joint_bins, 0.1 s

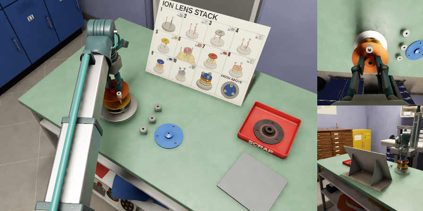R joints -30 101 166 166 0 -101 22, 725 388 129, 0 0 -100, 13 -99 0, 29. Torso joints 574. Camera 273 -124 845, 50 36 -78, 55 -83 -3

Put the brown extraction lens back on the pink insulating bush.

128 128 128 128 128 129 128 0 128
